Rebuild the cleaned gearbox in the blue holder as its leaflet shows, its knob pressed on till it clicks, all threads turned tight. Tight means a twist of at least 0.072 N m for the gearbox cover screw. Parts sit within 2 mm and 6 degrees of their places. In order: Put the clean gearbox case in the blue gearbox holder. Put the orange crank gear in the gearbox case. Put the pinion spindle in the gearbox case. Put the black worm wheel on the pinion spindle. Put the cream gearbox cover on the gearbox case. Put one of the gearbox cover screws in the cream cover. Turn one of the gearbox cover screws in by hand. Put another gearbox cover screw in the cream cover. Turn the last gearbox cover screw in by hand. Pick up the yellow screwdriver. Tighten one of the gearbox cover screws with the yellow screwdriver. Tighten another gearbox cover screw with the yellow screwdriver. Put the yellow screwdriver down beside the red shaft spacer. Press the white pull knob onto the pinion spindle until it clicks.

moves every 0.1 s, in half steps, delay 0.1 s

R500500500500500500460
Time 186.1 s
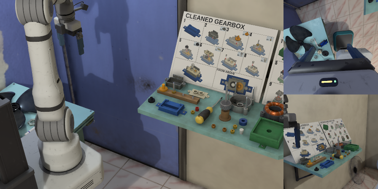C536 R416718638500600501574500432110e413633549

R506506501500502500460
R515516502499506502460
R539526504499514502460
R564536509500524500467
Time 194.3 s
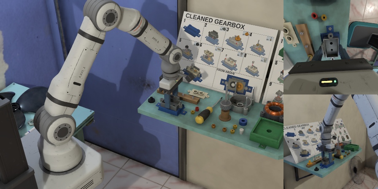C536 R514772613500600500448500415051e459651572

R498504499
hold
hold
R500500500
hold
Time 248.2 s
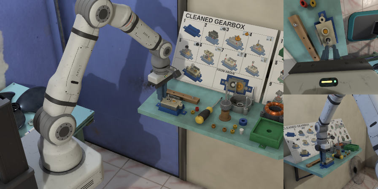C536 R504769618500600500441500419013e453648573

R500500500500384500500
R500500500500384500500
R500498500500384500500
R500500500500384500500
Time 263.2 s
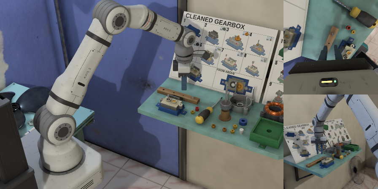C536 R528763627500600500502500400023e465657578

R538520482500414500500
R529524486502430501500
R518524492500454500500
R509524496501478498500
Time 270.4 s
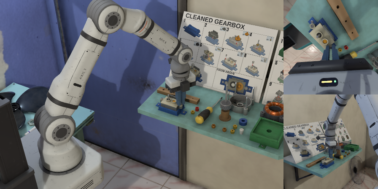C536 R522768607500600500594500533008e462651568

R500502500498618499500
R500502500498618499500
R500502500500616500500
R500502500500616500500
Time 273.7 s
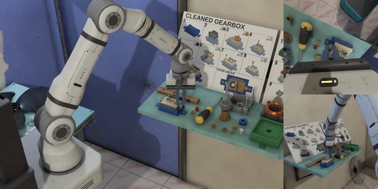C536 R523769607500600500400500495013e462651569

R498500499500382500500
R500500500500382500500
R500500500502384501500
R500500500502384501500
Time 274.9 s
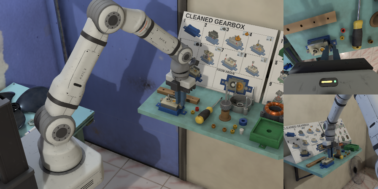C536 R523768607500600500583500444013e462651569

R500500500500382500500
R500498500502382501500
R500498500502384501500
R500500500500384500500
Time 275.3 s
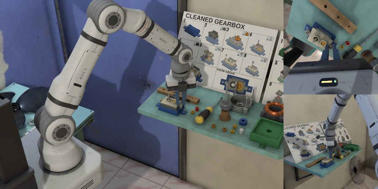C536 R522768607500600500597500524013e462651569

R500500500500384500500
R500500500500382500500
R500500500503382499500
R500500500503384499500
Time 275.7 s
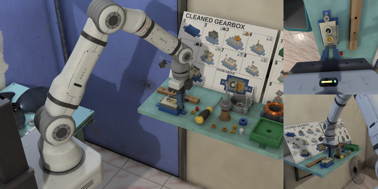C536 R523768607500600500547500588013e462651569

R500498500500384500500
R500498500500390500500
R498500499500430500500
R499500497500472500500
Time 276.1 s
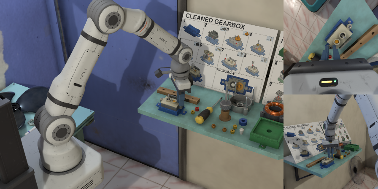C536 R522768607500600500471500596013e462651569

hold
R500500500500500500487
hold
hold
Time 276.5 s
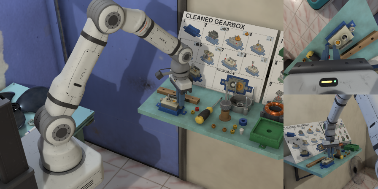C536 R522768607500600500466500594010e462651569

hold
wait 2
R500500500500546500500
R500500500500594500500
R500500500500616500500
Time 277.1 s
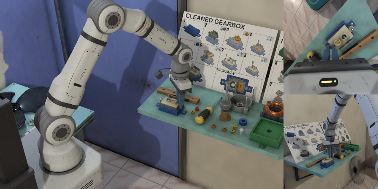C536 R522768607500600500486500599008e462651568

R500500500500616500500
R500500500500616500500
R500500500498616499500
R500500500497616501500
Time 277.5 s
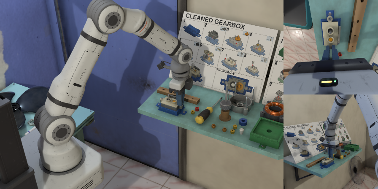C536 R522768607500600500556499583008e462651568

R500500500499618502500
R500500500500618500500
R500500500500616500500
R500500500500616500500
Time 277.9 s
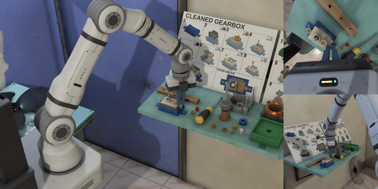C536 R522768607500600500599500514007e462651569

R500500500500618500500
R500500500500618500500
R500500500499616502500
R500500500499616502500
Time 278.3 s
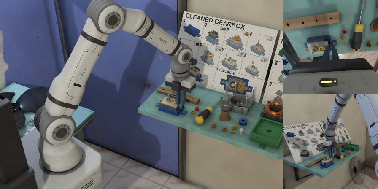C536 R522768607501600500577500436007e462651568

R500500500500616500500
R500500500500616500500
R500500500500618500500
R500500500500618500500
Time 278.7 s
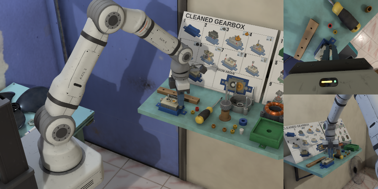C536 R522768607500600500505500400007e462651569

R500500500498616499500
R500500500498616499500
R500500500500616500500
R498500499500618500500
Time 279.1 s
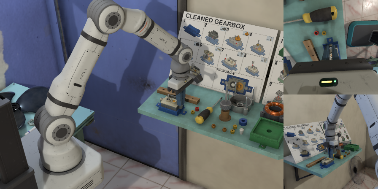C536 R523768607500600500429500429008e462651569

R498500499500618500500
R500500500498616499500
R500500500500616500500
R500500500500616500500
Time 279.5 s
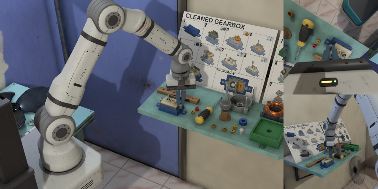C536 R522769607500600500400500505008e462651569

R500500500500610500510
R500500500500570500506
R500500500500528500500
hold
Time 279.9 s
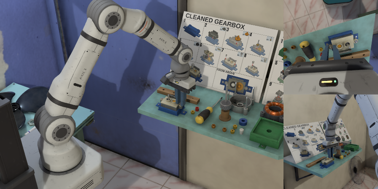C536 R522769607500600500429500570016e462651568

hold
hold
R500500500500454500500
R500500500500408500500
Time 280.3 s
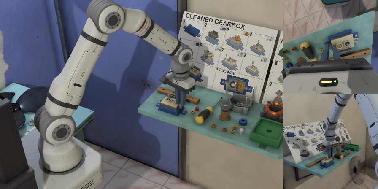C536 R522769607500600500428500569014e462651568

R500500500500384500500
R500500500500382500500
R500500500500384500500
R500500500500384500500
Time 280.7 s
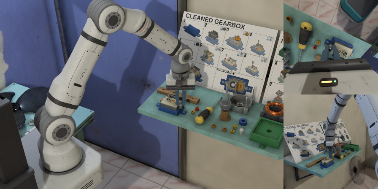C536 R522769607500600500400500495014e462651569

R500498500502384501500
R500498500502382501500
R500500500500382500500
R500500500500384500500
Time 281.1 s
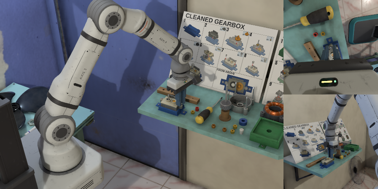C536 R523768607500600500437500423014e462651569

R498500499500384500500
R501500498502384501500
R500500500500384500500
R500500500500384500500
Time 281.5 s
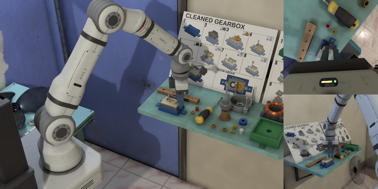C536 R523769607500600500514500401014e462651569

R498500499500382500500
R498498499502382501500
R500500500502384501500
R500500500500384500500
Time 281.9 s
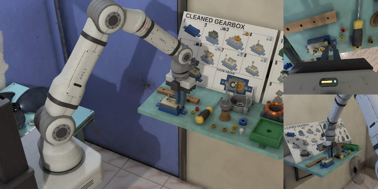C536 R522769607500600500583500445014e462651569

R500500500500382500500
R500498500500382500500
R500500500501384498500
R500500500503384499500
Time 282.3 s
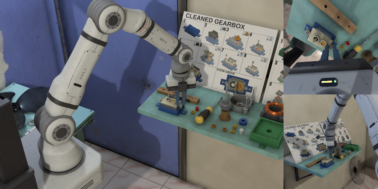C536 R522769607500600500597500524014e462651569

R500500500502384501500
R500500500500384500500
R500500500500382500500
R500498500500382500500
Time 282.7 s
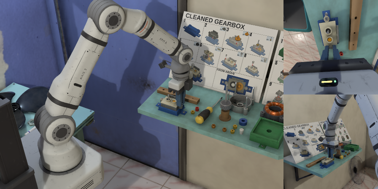C536 R522769607500600500547500588014e462651569

R501500498500384500500
R500500500503392499500
R500500500502430501500
R500498500500472500500
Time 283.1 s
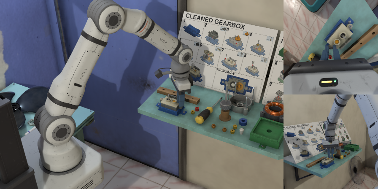C536 R522769607500600500471500596014e462651569

R500500500
R498500499500500500487
hold
R500500500
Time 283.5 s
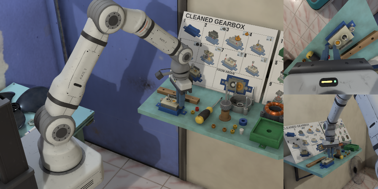C536 R522769607500600500466500594013e462651569

hold
hold
hold
R500500500500546500500
R500500500500592500500
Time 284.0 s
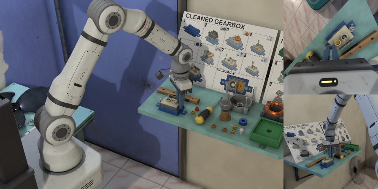C536 R522769607500600500466500594008e462651569

R500500500498616499500
R500500500498616499500
R500500500498616499500
R500500500500616500500
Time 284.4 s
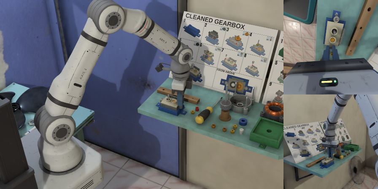C536 R522769607500600500537500593008e462651569

R500500500500618500500
R500500500500618500500
R500500500499616502500
R500500500499616502500
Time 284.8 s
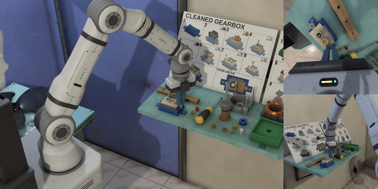C536 R522769607500600500594499534008e462651569

R500500500500616500500
R498500499498618499500
R498500499497618501500
R500500500499616502500
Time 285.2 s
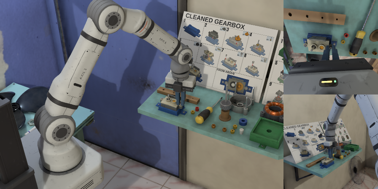C536 R522769607501600500589499454008e462651569

R500500500500616500500
R500500500500616500500
R500500500500618500500
R500500500500618500500
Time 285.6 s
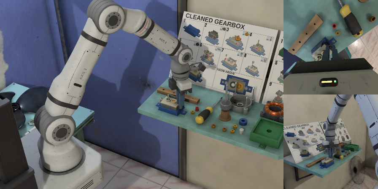C536 R522769607500600500526500403008e462651569

R500500500498616499500
R500500500498616499500
R500500500500616500500
R500500500500618500500
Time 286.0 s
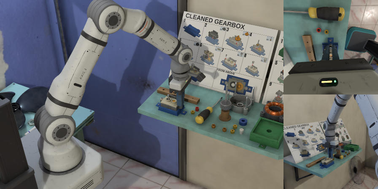C536 R522769607500600500445500416008e462651569

R500500500500618500500
R500500500500616500500
R500500500500616500500
R500500500499616502500
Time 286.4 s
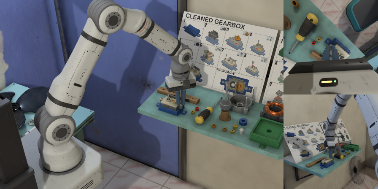C536 R522769607500600500401500484008e462651569

R500500500497618501500
R500500500498610499510
R500500500500570500505
R500500500500528500500
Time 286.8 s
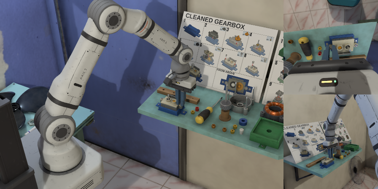C536 R522769607500600500421500561010e462651569

hold
hold
hold
hold
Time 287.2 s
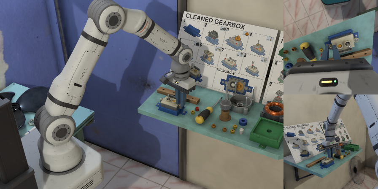C536 R522769607500600500429500571013e462651569

hold
R500498500500454500500
R500498500502408501500
R500498500502384501500
R499500497500382500500
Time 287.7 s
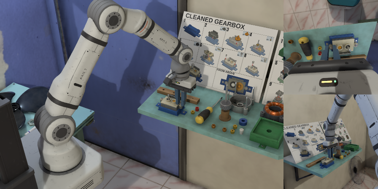C536 R522769607500600500411500546013e462651569

R498500499501382498500
R500500500502384501500
R500500500502384501500
R500500500500384500500
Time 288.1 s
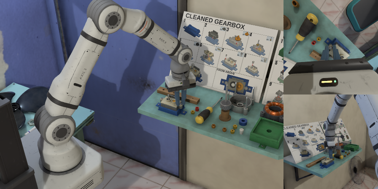C536 R522769607500600500407500464013e462651569

R500500500500384500500
R500498500500384500500
R500500500502382501500
R500500500502382501500
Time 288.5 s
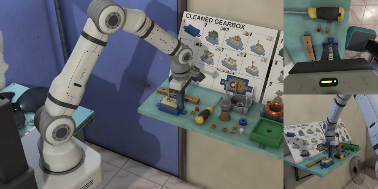C536 R523769607500600500463500407013e462651569

R500500500500384500500
R500500500500384500500
R498498499500382500500
R498498499500384500500
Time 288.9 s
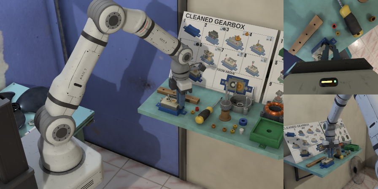C536 R522769607500600500553500415013e462651569

R500500500500384500500
R500500500502384501500
R500500500502382501500
R501500498500382500500
